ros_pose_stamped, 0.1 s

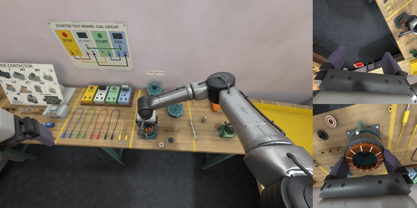R 513 -199 114, 0 0 -100, 64 77 0, 90. L 447 144 492, 0 0 -100, 0 -100 0, 94. Base. Camera 218 -44 762, 47 -35 -81, -60 -80 0
right_pose: {position: {x: 0.5126, y: -0.1993, z: 0.1138}, orientation: {x: -0.341, y: -0.940, z: -0.002, w: 0.001}}
right_gripper: {position: 0.0898}
left_pose: {position: {x: 0.4470, y: 0.1436, z: 0.4921}, orientation: {x: -1.000, y: 0.000, z: 0.001, w: 0.000}}
left_gripper: {position: 0.0940}
base: {forward: 0.0000, left: 0.0000, turn_left: 0.000}

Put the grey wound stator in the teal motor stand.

right_pose: {position: {x: 0.5140, y: -0.1991, z: 0.1078}, orientation: {x: -0.341, y: -0.940, z: -0.002, w: 0.001}}
right_gripper: {position: 0.0798}
left_pose: {position: {x: 0.4476, y: 0.1430, z: 0.4927}, orientation: {x: -1.000, y: 0.000, z: 0.000, w: 0.000}}
base: {forward: 0.0000, left: 0.0001, turn_left: 0.000}
